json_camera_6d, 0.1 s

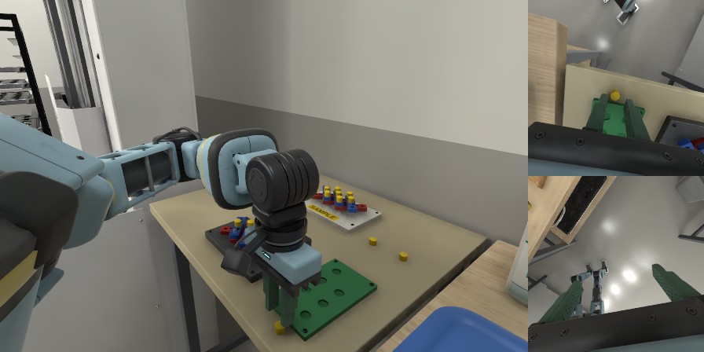R 103 219 -316, 2 93 36, 1 36 -93, 110. L 23 199 440, 1 93 36, -59 -28 76, 27. Base. Camera 388, -2 -93 -36
{"right": {"position": [0.103, 0.219, -0.316], "rotation": [1.000, -0.019, 0.002, 0.009, 0.360, -0.933], "gripper": 0.110}, "left": {"position": [0.023, 0.199, 0.440], "rotation": [-0.808, 0.216, -0.549, -0.589, -0.283, 0.757], "gripper": 0.027}, "base": [0.000, 0.000, 0.000]}

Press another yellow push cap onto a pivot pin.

{"right": {"position": [0.103, 0.219, -0.316], "rotation": [1.000, -0.019, 0.002, 0.008, 0.361, -0.933], "gripper": 0.110}, "left": {"position": [0.024, 0.200, 0.440], "rotation": [-0.807, 0.221, -0.547, -0.590, -0.283, 0.756], "gripper": 0.027}, "base": [0.000, 0.000, 0.000]}
